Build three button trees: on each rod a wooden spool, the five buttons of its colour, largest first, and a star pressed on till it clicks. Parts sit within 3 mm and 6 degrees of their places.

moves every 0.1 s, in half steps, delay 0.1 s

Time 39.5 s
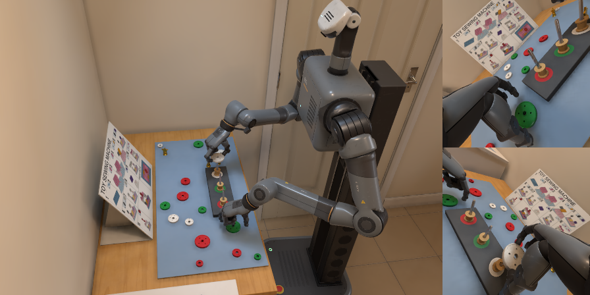C539 R501767560501600501414502449033t518512610i527580611m506545565r487542558e594741618 L517786489501600500599499488052t517502624i527411624m506456575r487460567e621732447

R500512500 L500504502t500494496i500502496
R500518500 L500506502t500496498i500502499m500500499r500500499
R500528500 L500506500t500496501i500506498m500500497r500500498
R500538500 L500504500t500499498i500499500m500500499r500499500
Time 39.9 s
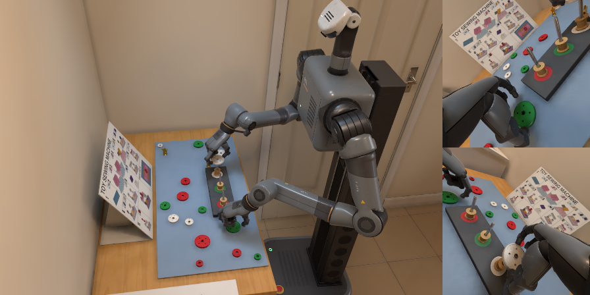C539 R501770560501600501414502449033t518512610i527580611m506545565r487542558e595741618 L517787489501600500599499488040t517493620i527416619m506456575r487460567e621732448

R502548500 L500504500t499501498i500498500m500500501
R502546500 L500506500r500500501
R500534500 L502506500t500501499
R500520500t500502500i499497500 L502512500
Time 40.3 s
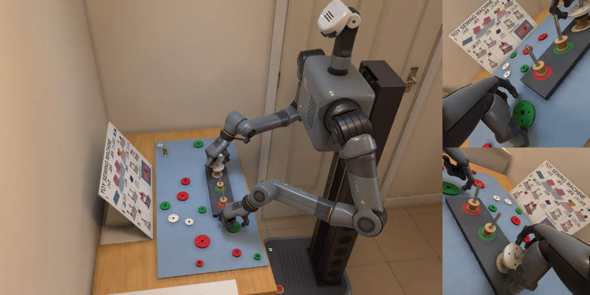C539 R501780560501600501414502449033t518513610i527580611m506545565r487542558e597741618 L517789489501600500599499488040t517493618i527415619m506456575r487460567e621732448

R500510500t500499500i500499500 L500524500
Rt500499501i500501501 L500528500t500495493i500505493
R500498500t500499502i500502503 L500520500
R500490500t500499503i500502504 L502514500t500496493i500505493
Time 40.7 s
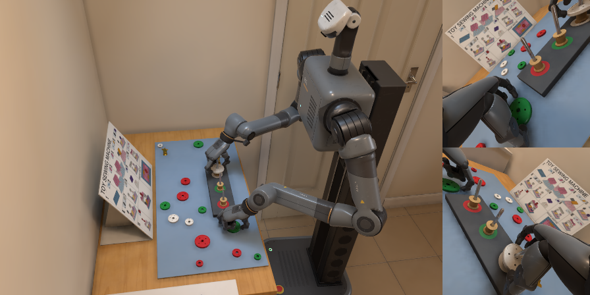C539 R501782560501600501414501449035t518511611i527582612m506545565r487542558e597741618 L517793489501600500599499488036t517489614i527418615m506456575r487460567e621733449

R500478500t500498504i500502504 L500508500t500500501i500501501
R500460500t500501500i500499499m500500502r500499502 L500508500t500498502i499504502m500500498r500500498
R500444500i500498498m500499505r500499505 L502508500t500496502m500500497r500500497
R495444510t500501498m500499507r500499505 Lt501495500i500504499m500500497r500500497
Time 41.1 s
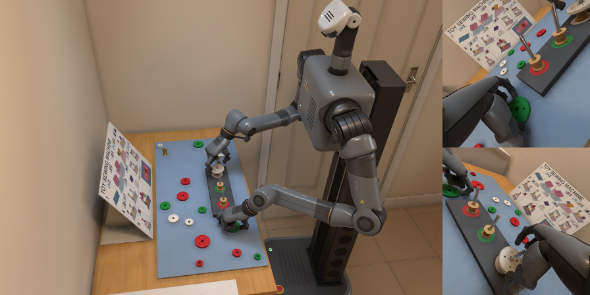C539 R501775560501600501414501449036t518511614i527582615m506545566r487541559e597741618 L517794489500600500599499489034t517489612i527420613m506456574r487460566e621733450

R486462527500502500500m500499507r500499505 Lm500500497r500500497
R476486550500506500500r500499504 L502508498m500500497r500500497
R468508576500510500500m500500503 L502500500
R465522590500512500500 L502484500m500500497r500500497
